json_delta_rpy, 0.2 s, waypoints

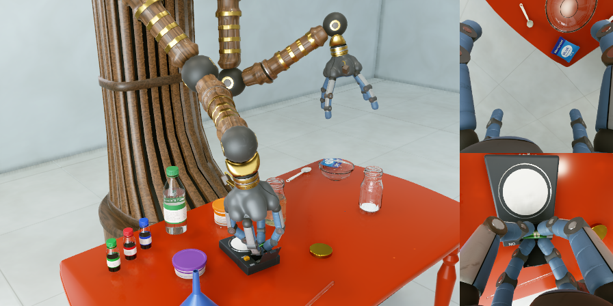R 717 -209 53, 3 21 -98, 81 57 14, 16, tips 0 -18 177, 17 -1 177, -1 18 177, -18 2 178. L 469 451 232, 20 11 -97, 1 -99 -11, 195, tips 0 110 179, 110 0 179, 0 -110 179, -110 0 179. Camera 1439 -895 689, -72 59 -37, 64 77 -2

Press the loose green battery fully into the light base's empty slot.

{"right": {"position": {"x": -0.5, "y": -0.4, "z": -8.8}, "rotation": {"roll": -0.1, "pitch": -0.1, "yaw": 0.0}, "grip": 0.01, "thumb": {"thumb_x": -2.0, "thumb_y": 9.2, "thumb_z": -5.5}, "index": {"index_x": -7.8, "index_y": 7.2, "index_z": -4.1}, "middle": {"middle_x": 7.7, "middle_y": -11.0, "middle_z": -6.0}, "ring": {"ring_x": 12.8, "ring_y": -8.9, "ring_z": -7.8}}, "left": {"position": {"x": 0.0, "y": 0.1, "z": -0.1}}}
